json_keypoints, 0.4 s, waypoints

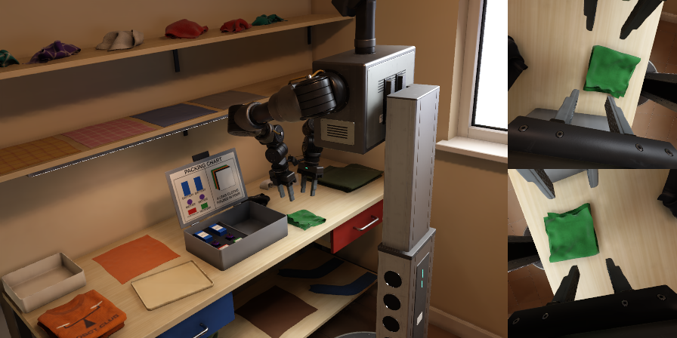R 407 -188 879, 2 22 -97, 98 -18 -2, 47. L 430 -68 899, -6 -18 -98, -98 19 3, 46. Base. Camera -670 1397 1746, 61 -70 -36, -77 -63 -7
{"right": {"points": [404.6, -214.7, 995.8, 374.0, -181.5, 879.7, 439.6, -193.9, 878.1]}, "left": {"points": [437.1, -46.0, 1017.1, 397.3, -61.5, 900.2, 462.1, -73.8, 898.4]}, "base": [0.0, 0.0, 0.000]}

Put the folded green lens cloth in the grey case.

{"right": {"points": [408.4, -192.8, 946.2, 377.7, -159.5, 830.2, 443.2, -172.4, 828.4]}, "left": {"points": [435.3, -58.8, 951.4, 395.5, -74.2, 834.5, 460.3, -86.7, 832.7]}, "base": [0.0, 0.0, -0.001]}
